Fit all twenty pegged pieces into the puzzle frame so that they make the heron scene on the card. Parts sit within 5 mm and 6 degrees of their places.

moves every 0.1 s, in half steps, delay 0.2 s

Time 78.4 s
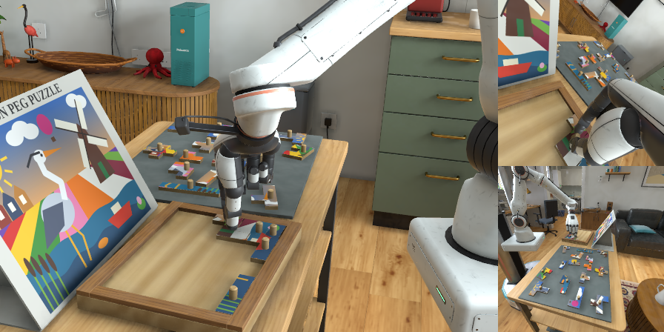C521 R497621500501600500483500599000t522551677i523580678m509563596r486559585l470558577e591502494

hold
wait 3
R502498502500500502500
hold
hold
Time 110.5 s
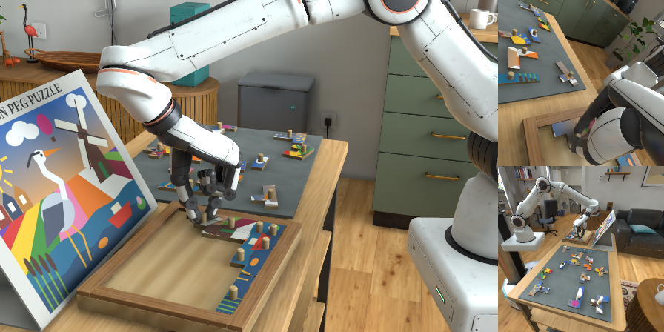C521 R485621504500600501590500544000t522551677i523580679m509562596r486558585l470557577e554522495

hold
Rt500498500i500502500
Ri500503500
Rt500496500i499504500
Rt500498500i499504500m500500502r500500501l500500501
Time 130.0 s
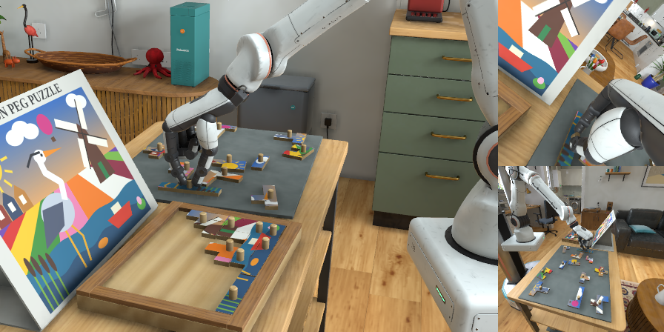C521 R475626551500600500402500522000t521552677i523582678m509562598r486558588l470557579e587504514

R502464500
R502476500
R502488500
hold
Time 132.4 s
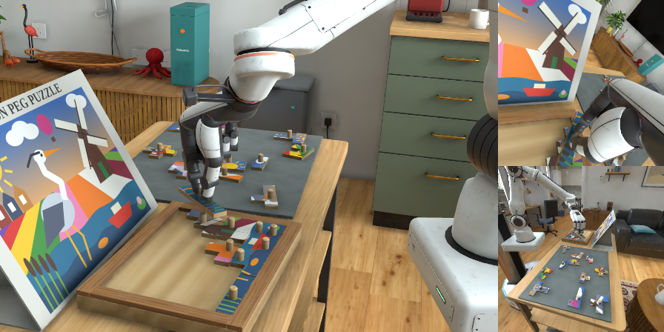C521 R485611502498600501450498587000t521553677i523582678m509563596r486559585l469558577e598500498

R528504375495558495500
R528504375495560495500
R526506385495554495500
R523508397495548495500
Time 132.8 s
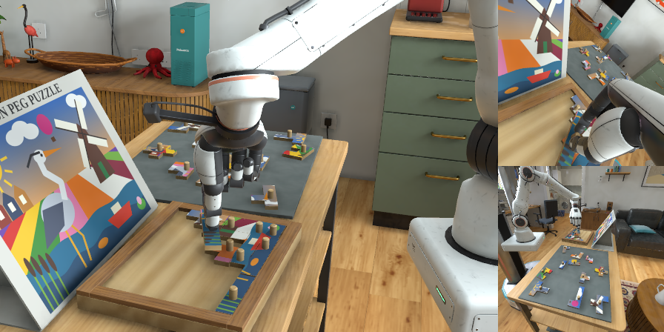C521 R490611475498600502493498600000t521553677i523582678m509563596r486559585l469558577e585505487

R520512422495538495500
R515518444495528495500
R509524467495516497500t501505498
R505528487
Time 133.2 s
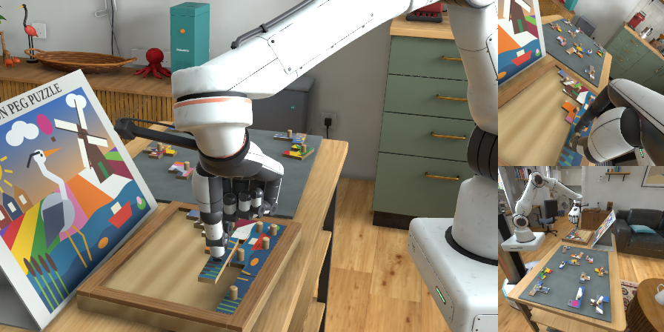C521 R494612457498600502524498597000t521553677i523582678m509563596r486559585l469558577e574513475

R502522498
R504514501
R502504502
R502500502
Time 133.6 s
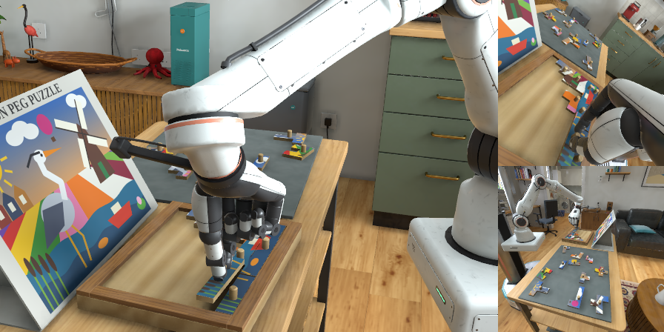C521 R495618452500600501531499595000t521553677i523582678m509563596r486559585l469558577e570516472

hold
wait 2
R502500502500498500500
R503500503
R503504503
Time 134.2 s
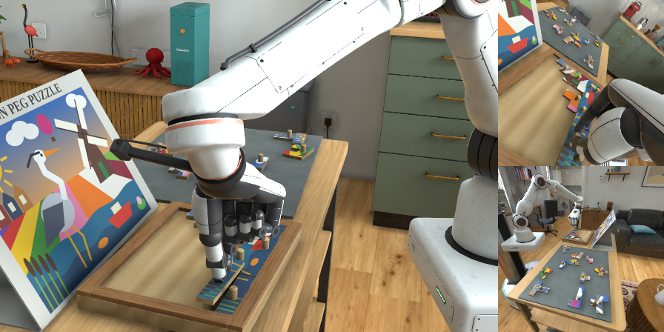C521 R495618452500600500531500595000t521553677i523582678m509563596r486559585l469558577e570516473

R502506502
R502508502
R502506502
R502504500
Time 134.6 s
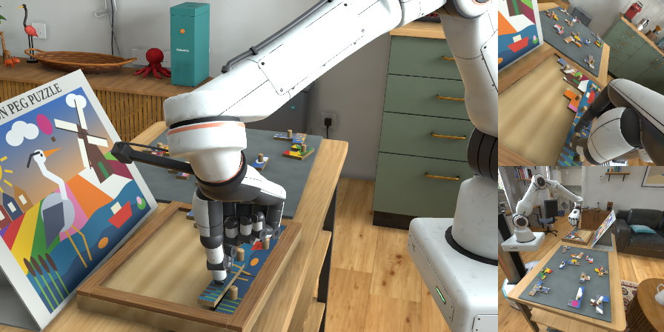C521 R495619452500600500530500595000t521553677i523582678m509563596r486559585l469558577e570516472

R502502498
R502502498
R502502500
R502502502
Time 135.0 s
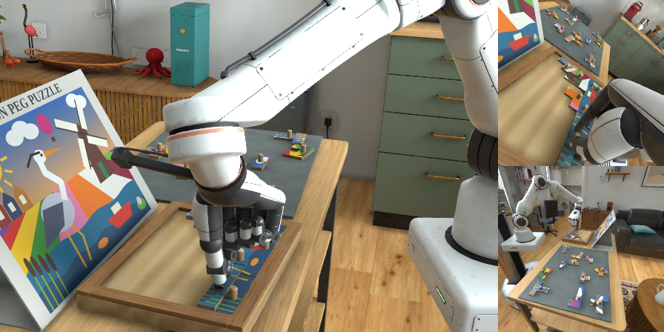C521 R495621452500600500530500595000t521553677i523582678m509563596r486559585l469558577e570517472

hold
hold
hold
hold
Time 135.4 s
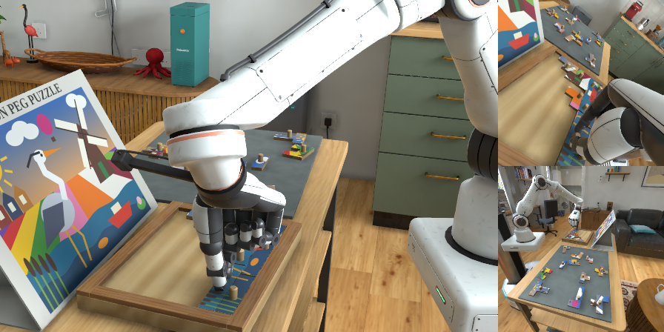C521 R495621452500600500530500595000t521551677i523582679m509563596r486559585l469558577e570517472

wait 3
Rt501504499i500497499
Rt500501500i500499500
Rt500499500i500501500
Rt500499500i500502500
Rt500498500i500502500
Rt500498500i500503500
hold
Ri499501500m500500503r500500503l500499502
Rl501498504
Rm500501505r500501505l501498505
Rm500500503r500500503
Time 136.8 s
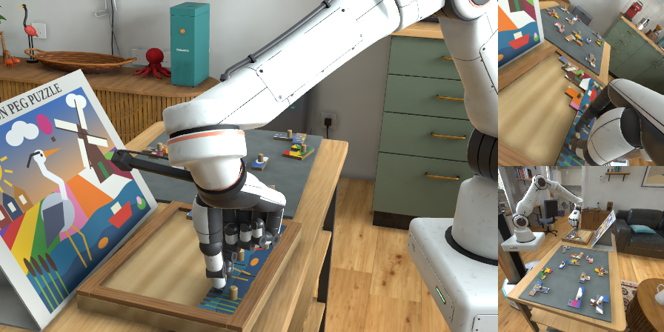C521 R495621452500600500530500595004t521549677i523585678m509563596r486559586l469557577e570517472

Rm500500503r500500503l500500503
R502496502m500500503r500499502l500500502
R502488502r500499502
R501480504m500500503r500499502l501500501
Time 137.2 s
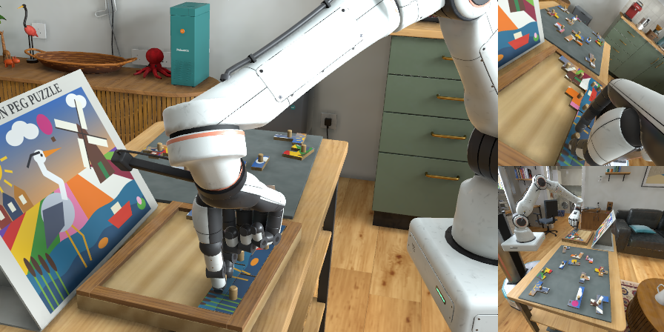C521 R495621452500600500530500595004t521549677i522585678m509563601r486559590l470555582e570517472

R501470513500498500500r500499502
R498466528500496500500m500499502
R491476557500492500500
R483490586500488500500
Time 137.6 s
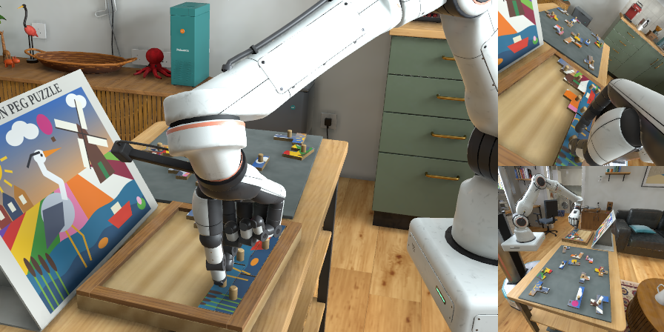C521 R495619453500600500530500595004t521549677i522585678m509563604r486558593l470555584e571516473

R480496608500484500500
R481496613500484500500
R479498618502484500500
R478498616502484502500
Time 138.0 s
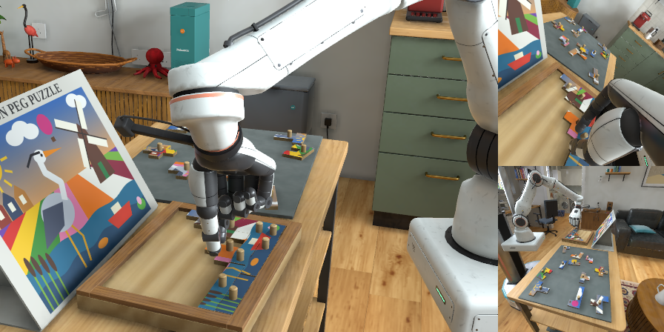C521 R492615469500600499521501598003t521549677i522585678m509562606r486557594l470556584e575511481

R477498618503484503500
R477496618504484501500
R477498620504484501500
R479498618502484502500
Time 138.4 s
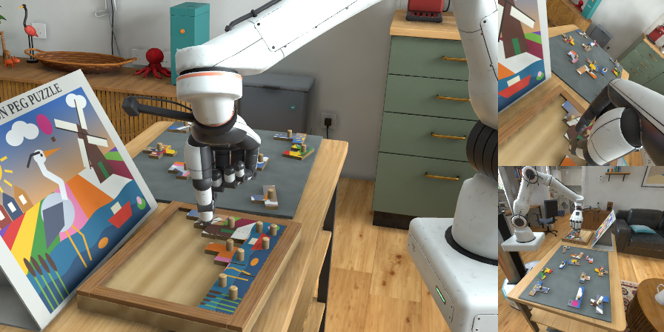C521 R487615494501600499509501600003t521549677i522585678m509562606r486557594l470556584e579507490

R479498618502482502500
R477498618503482503500
R477502618503484503500
R477508618503484503500
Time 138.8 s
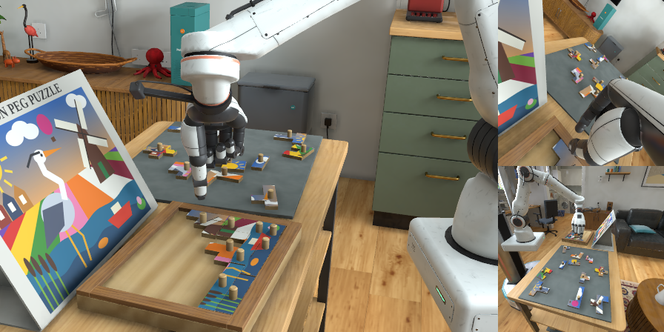C521 R482615520501600499496501600003t521549677i522585678m509562606r486557594l470556584e581505498

R478512616503484503500
R478512616503484503500
R478508616503484503500
R478502614503484503500
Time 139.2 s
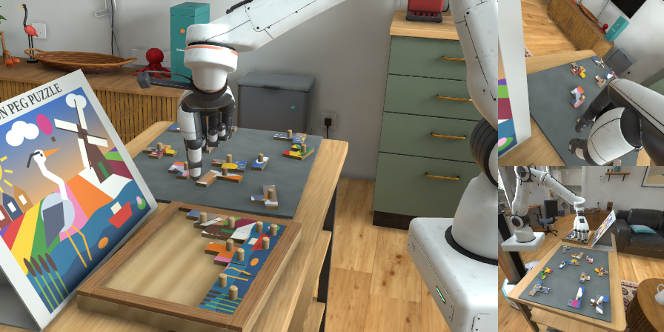C521 R477616542501600499485501599003t521549677i522585678m509562606r486557594l470556584e579506505

R482500596503488503500
R485500577503490505500
R491504549
R496506528502496502500
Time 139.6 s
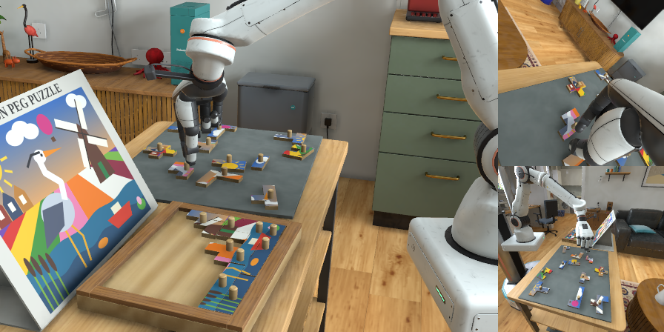C521 R472618568502600499472501596003t521549677i522585678m509562606r486557594l470556584e575508513

R498506510
R500504502
R500502498
hold
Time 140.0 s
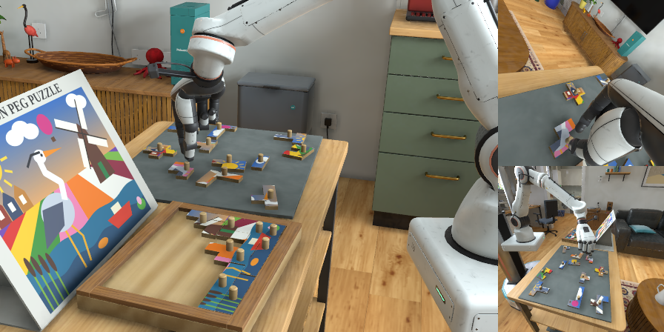C521 R471620576501600499468501595003t521549677i522585678m509562606r486557594l470556584e574510516

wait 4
R502498498
hold
hold
R500502498
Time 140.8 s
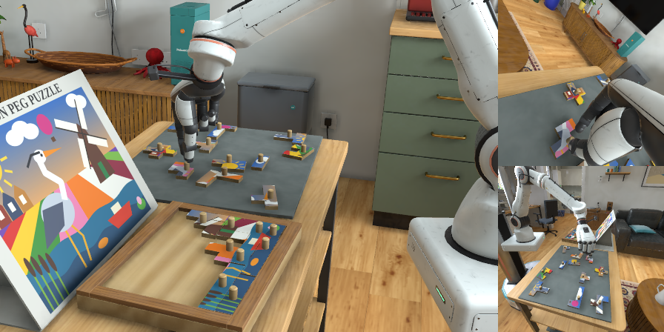C521 R470620576500600500468500595003t521549677i522585678m509562606r486557594l470556584e574510516

R500508498500502500500
R502516498
R502522498
R502520498
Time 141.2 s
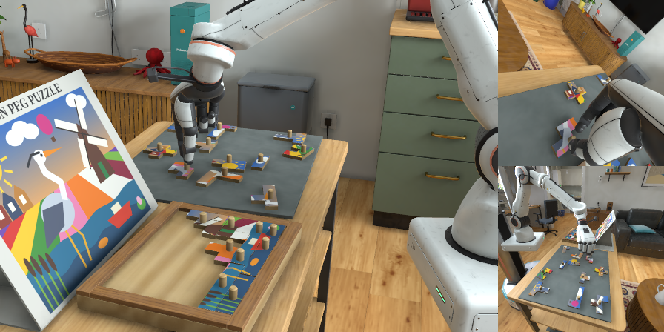C521 R470622575500600500469500595003t521549677i522585678m509562606r486557594l470556584e573510516

R502512500
hold
hold
R502498498
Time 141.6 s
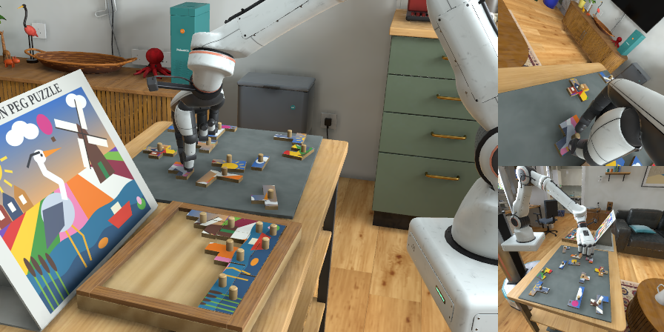C521 R470626575500600500469500595003t521549677i522585678m509562606r486557594l470556584e572511516

hold
Rt500504500i500496500
Rt500506500i501494500
Rt500506500i501494500
Rt500502499i500497499
Rt501505498i501494498m500500497r500500498l500500498
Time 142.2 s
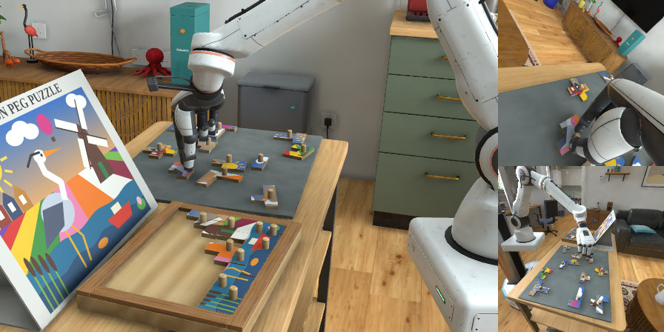C521 R471626575500600500469500595000t521552677i522582679m509562606r486557594l470556584e572511516

Rm500499495r500500496l501500496
Rt501507498i501494498r500500496
Rm500500495r500500496l501501496
Rm500500496r500501496
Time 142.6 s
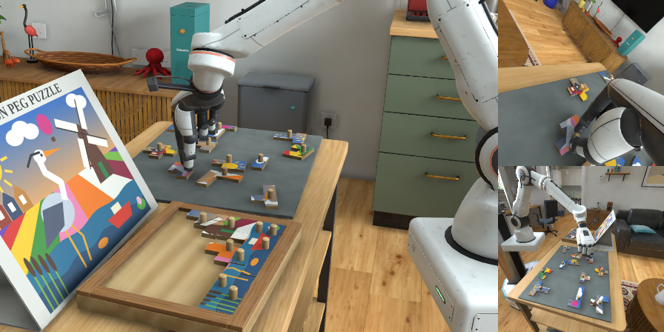C521 R471626575500600500469500595000t522552677i523581679m509562602r486557591l470556582e572511516

R502490500
R502482500m500501497r500501497l500501498
R502468500
R502462498
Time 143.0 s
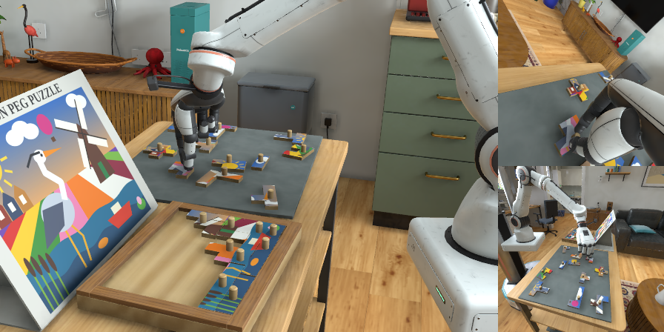C521 R471625575500600500469500595000t522552677i523581678m509562598r486558587l470557578e572511516

R502470498
R500484500
R500494500
hold
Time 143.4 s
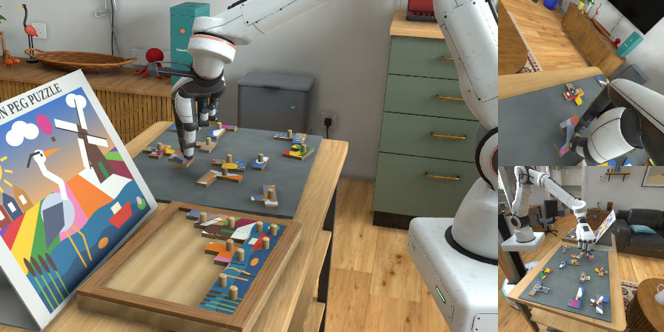C521 R471619575500600500469500595000t522552677i523581678m509563596r486558585l470557577e574509515

hold
R506490483
R510484463
R514484440
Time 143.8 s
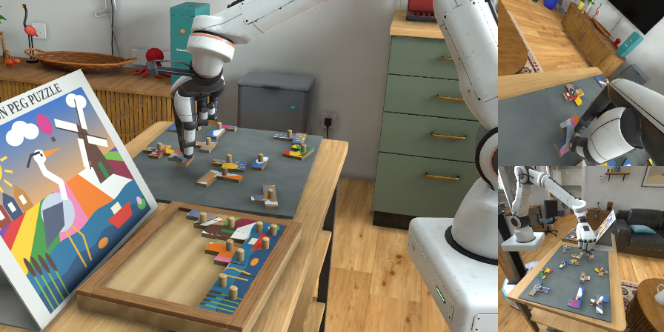C521 R470618575500600500469500595000t522552677i523581678m509563596r486558585l470557577e574509515

R517488418500502500500
R521484396500504500500
R525480381
R525480379498502498500
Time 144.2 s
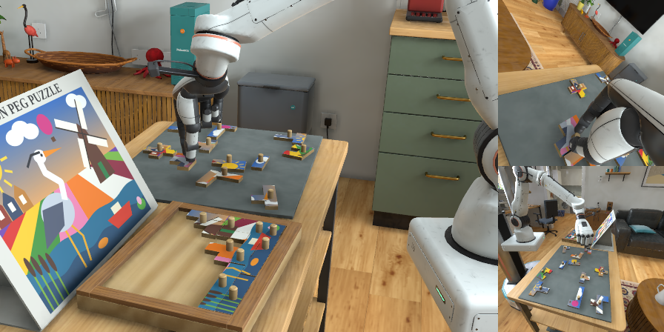C521 R473616563500600500470500595000t522552677i523581678m509563596r486558585l470557577e579507511

R526482375
R526488375498502498500
R526494377498504498500
R526500375
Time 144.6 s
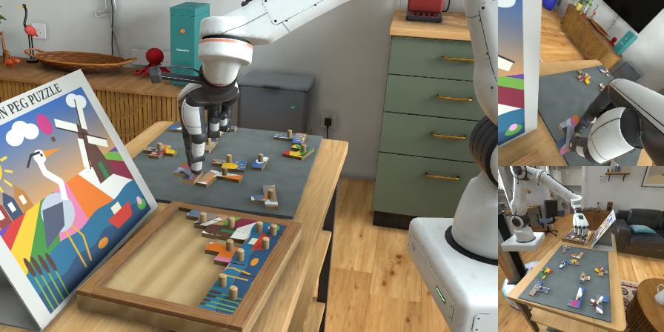C521 R478612537499600501472499596000t522552677i523581678m509563596r486558585l470557577e586503503

R526500377497502497500
R526500375
R526500375494502499500
R527500373
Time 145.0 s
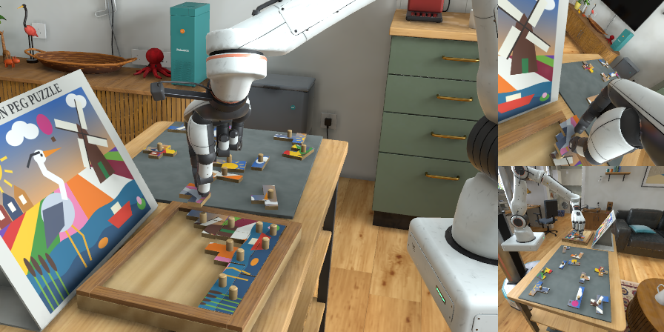C521 R484611507499600502475498597000t522552677i523581678m509563596r486558585l470557577e589502497

R526500377497502497500
R523502388
R519506408497502497500
R514512427
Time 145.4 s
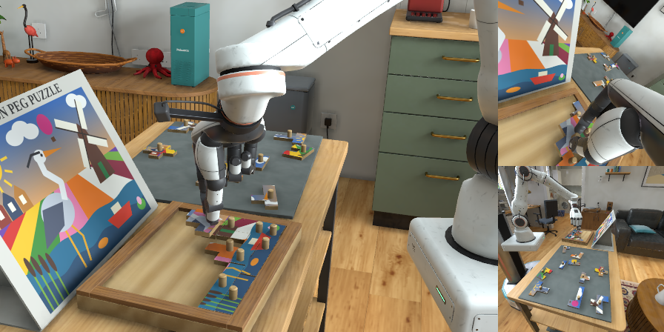C521 R489611483499600501476498597000t522552677i523581678m509563596r486558585l470557577e588503490

R510518449496502499500
R505524477
R502524492
R502518500
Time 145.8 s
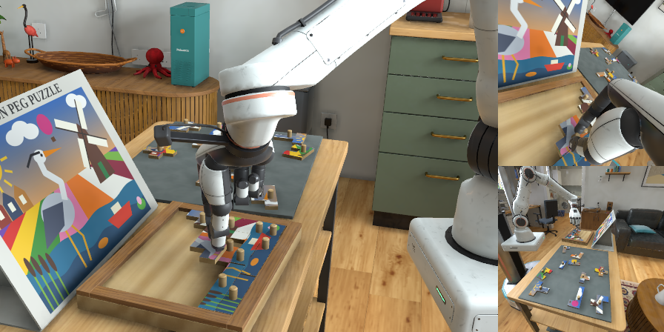C521 R492614466500600501478499598000t522552677i523581678m509563596r486558585l470557577e585506484

R502510502
hold
hold
hold
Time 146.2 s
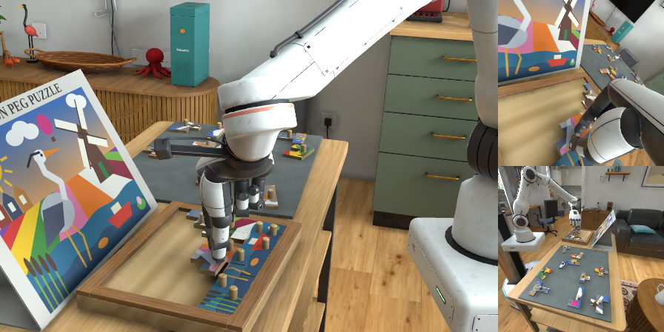C521 R492618466500600500478500598000t522552677i523581678m509563596r486558585l470557577e584506483

hold
hold
R501500504
hold
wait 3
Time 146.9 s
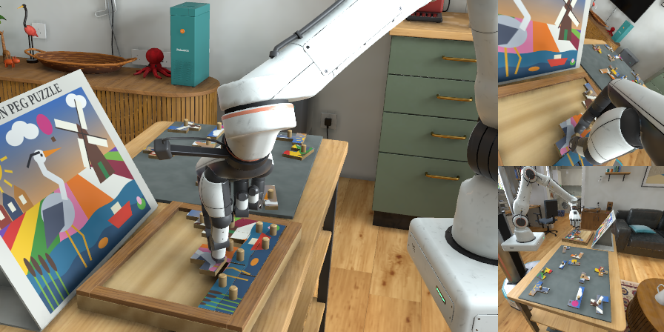C521 R492618466500600500478500598000t522552677i523581678m509563596r486558585l470557577e583506483

hold
R502502502
R502506502
R502508502
R502508502
R503506503
R507504504
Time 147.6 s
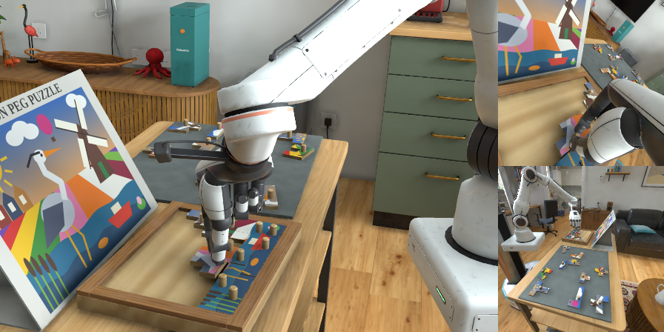C521 R492619466500600500478500598000t522552677i523581678m509563596r486558585l470557577e583507483

R507502504
R503502503
R502502502
hold
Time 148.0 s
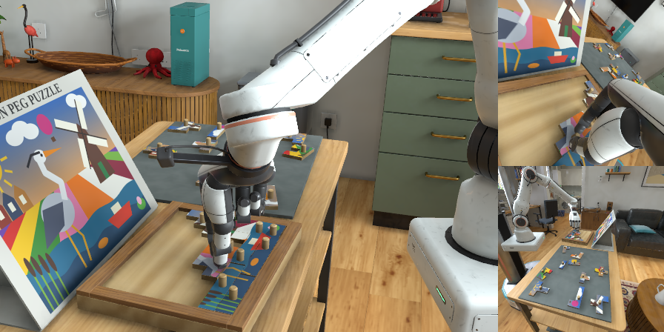C521 R493621467500600500478500598000t522552677i523581678m509563596r486558585l470557577e583507483

hold
Rt500505499i501495499
Rt500502500i500498500
Rt500499500i500501500
Rt500499500
Rt500498499i500502499
Rt500498500i499503500
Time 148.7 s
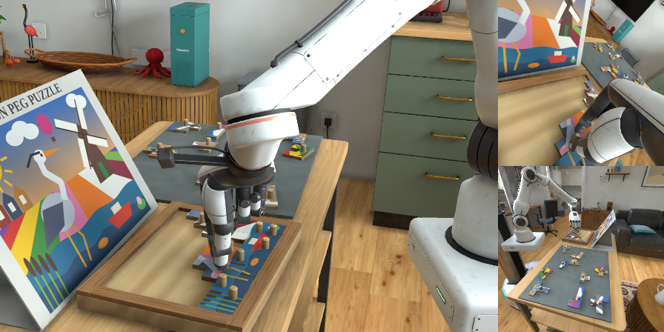C521 R493621467500600500478500598000t521551677i523582679m509563596r486558585l470557577e583507483

Rt500497500
Rt500498500m500500502r500500501l500500501
Rt500499500i500501500m500499505r500500503l500499502
Rm500498506r499501505l500500504
Rt500501500m499498505r499501505l500500504
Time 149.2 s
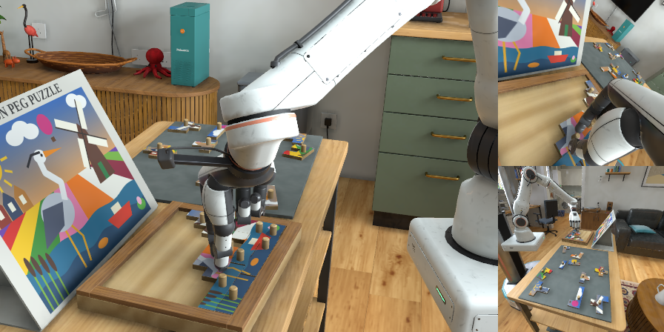C521 R493621467500600500478500598004t521548677i522584679m509563596r486558585l470557577e583507483

Rm499500503r500500503l500500502
R502496500m500501503r500500503l500500502
R502490500r500499502l501499502
R502482502r500499502
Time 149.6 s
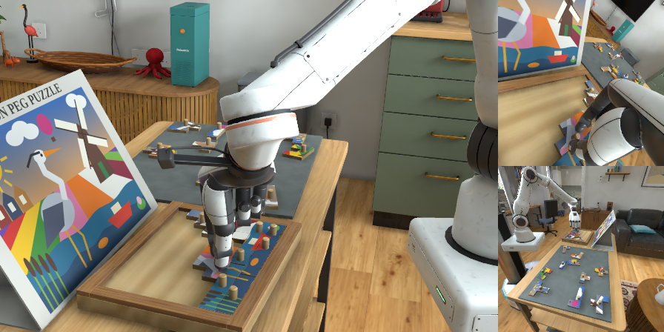C521 R493621467500600500478500598003t521548677i522585678m509561603r486558591l469557582e583507483

R500470510500496500500m500500501
R501466525500490500500l501499501
R502476556500476500500
R501488586500462500500
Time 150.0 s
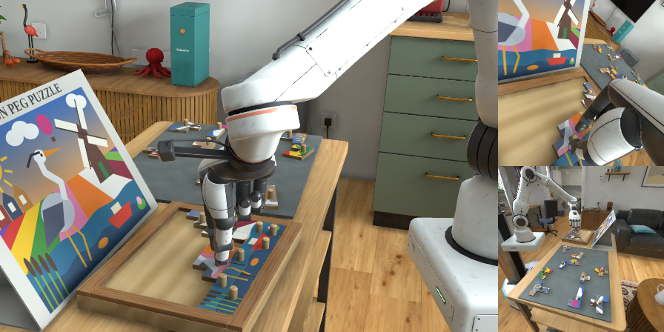C521 R493618467500600500477500597004t521549677i522585678m509562605r486557593l470556584e585506484

R500494609500452500500
R499496623502446502500
R501498623502446502500
R503498622502446502500
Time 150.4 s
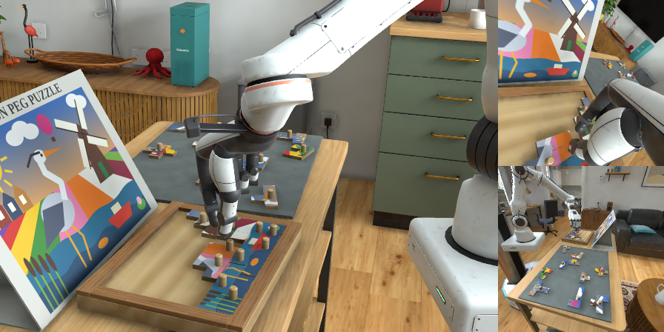C521 R493615484501600500452501588003t521549677i522585678m509562605r486557593l470555584e596501494

R502498611502450502500
R501498603502454502500
R501498586502462502500
R502498572501468504500
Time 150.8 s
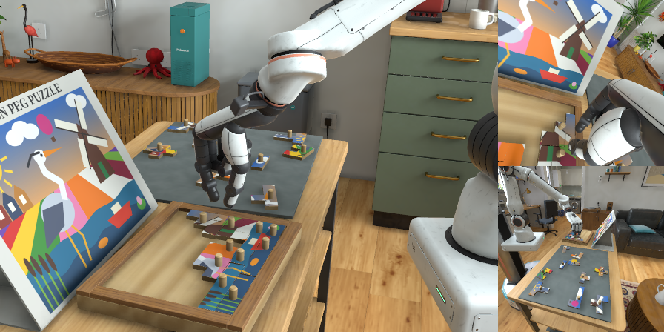C521 R493615506502600499424502565003t521549677i522585678m509562605r486557593l470555584e610499502

R501500560501474504500
R500500553502478502500
R500500547502482502500
R500502543502482502500
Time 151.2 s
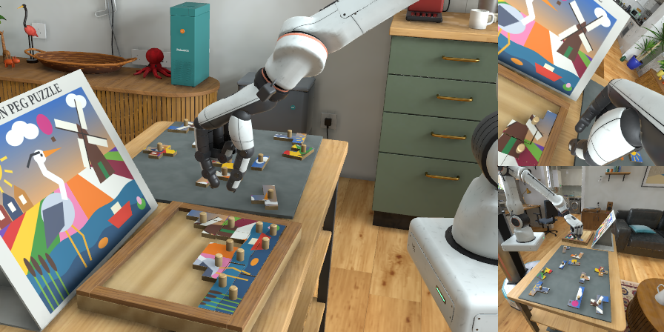C521 R493615523501600499409501542003t521549677i522585678m509562605r486557593l470555584e613499502

R501506541502482500500
R501506541502482500500
R500506543500482500500
R500506543500482502500
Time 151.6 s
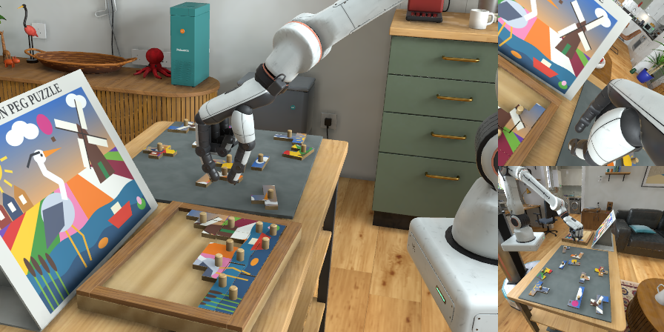C521 R492616534500600500404500526003t521549677i522585678m509562605r486557593l470555584e610499503

R500506547500478502500
R501504551502476500500
R500502562502472500500
R500502572500468502500
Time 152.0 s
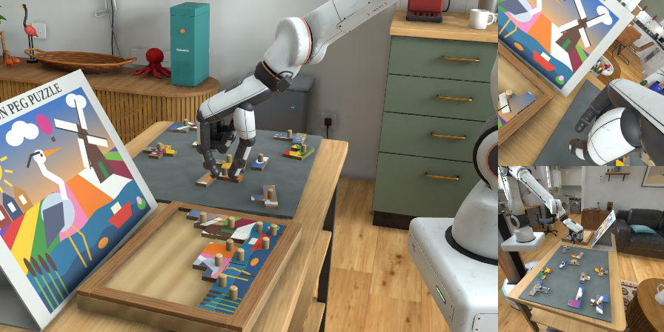C521 R492617542500600500401500514003t521549677i522585678m509562605r486557593l470555584e605499506

R498502580500464502500
R500502582500464500500
R502502574500468500500
R502506548500478500500
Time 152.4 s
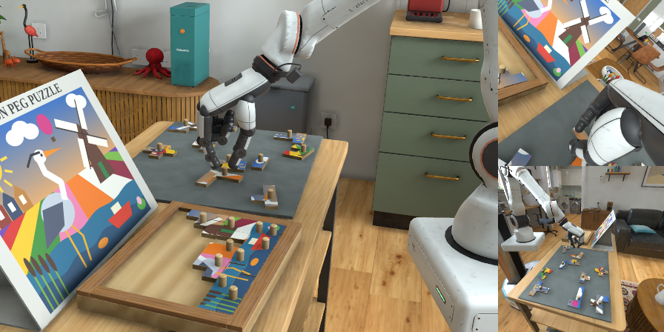C521 R492618556500600500400500492003t521549677i522585678m509562605r486557593l470555584e597501515

R500510527500488500500
R500510510
R502506502502498498500
hold
